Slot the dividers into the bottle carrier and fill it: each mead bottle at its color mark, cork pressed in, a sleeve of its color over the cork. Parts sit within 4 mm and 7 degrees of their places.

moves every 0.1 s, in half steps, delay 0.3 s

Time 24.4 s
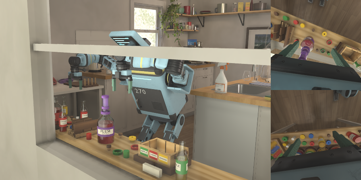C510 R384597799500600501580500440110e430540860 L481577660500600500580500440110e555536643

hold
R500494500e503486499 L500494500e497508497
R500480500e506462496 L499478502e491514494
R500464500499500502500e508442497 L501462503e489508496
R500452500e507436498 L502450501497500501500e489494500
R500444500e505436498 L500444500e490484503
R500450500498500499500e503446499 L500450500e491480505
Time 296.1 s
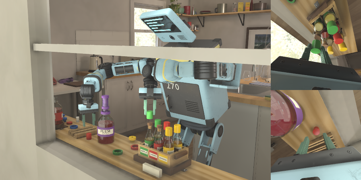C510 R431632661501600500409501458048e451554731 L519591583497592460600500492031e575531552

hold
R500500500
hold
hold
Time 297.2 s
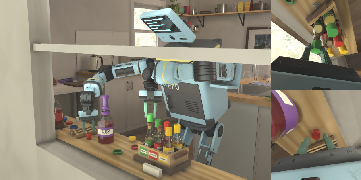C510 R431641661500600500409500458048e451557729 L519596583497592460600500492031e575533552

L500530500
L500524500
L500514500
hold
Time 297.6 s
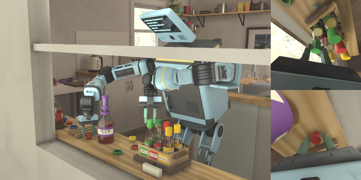C510 R430646661500600500409500458048e451560728 L519603583497592460600500492031e574537552

hold
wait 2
R500500500500500500481 L500502500500500500511
hold
hold
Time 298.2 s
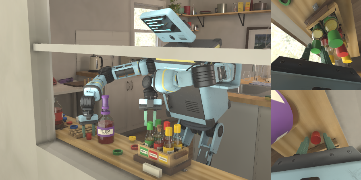C510 R430646661500600500409500458048e451560728 L519605583497592460600500492031e574539552

hold
R501482498 L500482500
R501450498 L503454499
R499420497e496464516 L516436487500496500500
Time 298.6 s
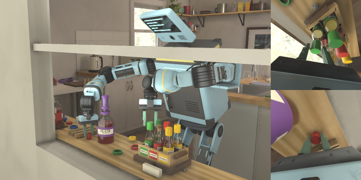C510 R430646661500600500409500458031e451560728 L519605583497592460600500492042e574539552

R498402493500498500500e495458513 L535434466500490500500
R499392487e496460509 L555452448500486500500
R498390482500496500500e496464500 L569476435500482500500
R501392477500494500500 L577492429500480500500
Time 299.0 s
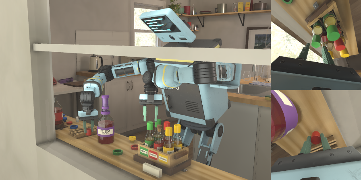C510 R430637661500600500409500458031e451556730 L520597582497591460600500493042e576535551

R504396474501494498500 L577500429500478500500
R509396465500490500500 L575500429498478499500e591498476
R519404456500486500500 L578506427499480497500e593496483
R533414444500482500500 L578510427501480498500e596506486
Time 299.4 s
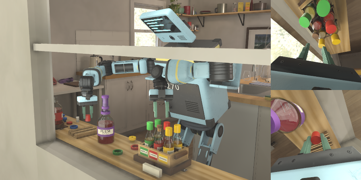C510 R430614657500600500411500455031e450548731 L534591569502592460600500505042e593532543

R545426434501480498500 L577518429500480500500e594516492
R556444428501476498500 L576524431500480500500e591516497
R566456425500474500500 L575522430498480499500e587516502
R574478426500474500500 L575524430498480499500e583522507
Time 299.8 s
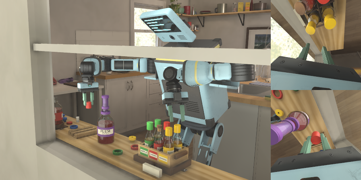C510 R435591646500600499416500445031e448541720 L552592552509592461597500522042e618533539

R581488424500474500500 L575524430500480500500e579518512
R584496428500476500500 L571524433500480500500e570512514
R585504430500478500500 L569524439500482500500
R585502432498480499500 L556518449500484500500
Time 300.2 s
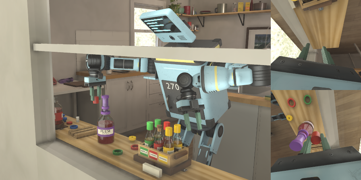C510 R450583630500600500428500430031e448538704 L569597537515591462593500537042e636537540

R588502434500482500500e521496418 L543514461498488499500
R590504434500482500500e528492418 L527510476498492499500
R590504434500484500500e531494420 L513504490
R591502437499486497500e536498420 L501500496500500500500
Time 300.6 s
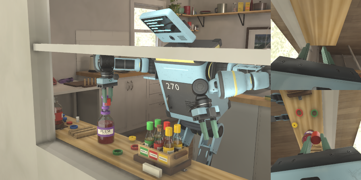C510 R468583615500600500440500420031e451537687 L582602525519592465588500548042e648539543

R593506438499488497500e540502421
R591500439498490499500e548496420 L498496499
R591502439500490500500
R591502439500492500500
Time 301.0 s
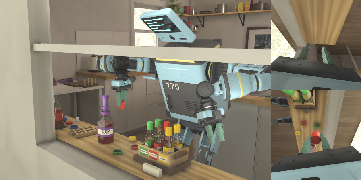C510 R487584601500600500450500413031e459537669 L584603523520591465587500550042e649540543

R592506440500494500500
R590510441
R581520446498496499500
R564528456e554508455
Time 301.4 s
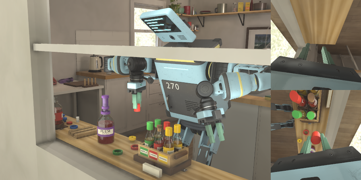C510 R507585588500600500456500410031e472537652 L584603523520591465587500550042e649539543

R544532470
R524526483
R509512493
hold
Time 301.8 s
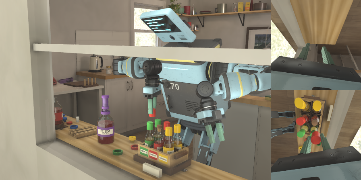C510 R522589577500600500458500409031e484539642 L584603523520591465587500550042e649540543

hold
hold
hold
hold
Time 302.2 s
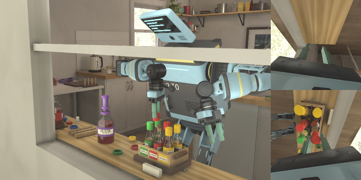C510 R524592575500600499458500409031e485540641 L584603523520591465587500550042e649540543

hold
R507510498
R515520495
R517524494
R516522493
R510526495
R505530498
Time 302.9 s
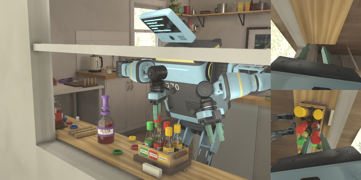C510 R526594575500600500458500409031e486541641 L584603523520591465587500550042e649540543

R500532500
R500532500
R500530500
R500526500
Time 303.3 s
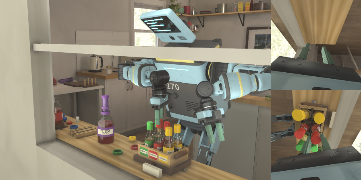C510 R528601574500600500458500409031e488545640 L584603523520591465587500550042e649540543

R500514500
hold
hold
hold
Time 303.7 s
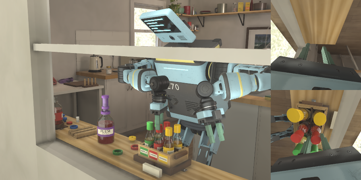C510 R528606574500600499458500409031e488548640 L584602523520591465587500550042e649540543

hold
R500500500
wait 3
R500500500500500500511
R500502500
hold
hold
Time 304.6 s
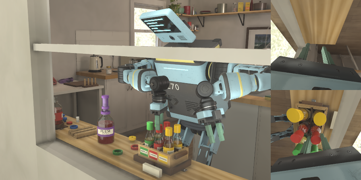C510 R528606574500600499458500409037e488548640 L584603523520591465587500550042e649540543

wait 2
R500490500
R500468500
R500444500
R500424500
